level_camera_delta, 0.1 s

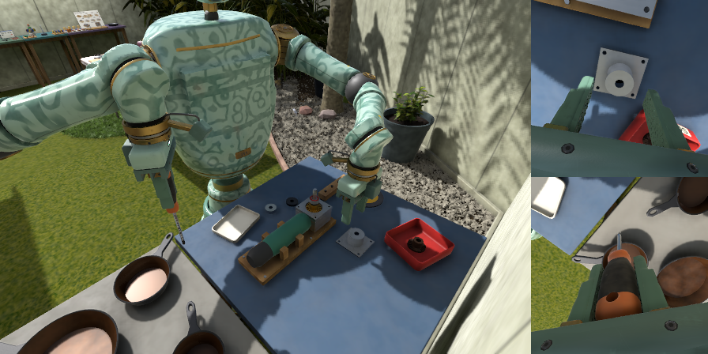R -195 315 392, -2 100 -1, 14 -1 -99, 30. L 197 485 506, -1 100 0, 74 0 67, 53. Base. Camera 585, -3 58 81, 100 5 0

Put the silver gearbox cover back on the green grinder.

R500500500500500500470 L512526492499500499500 B500500500
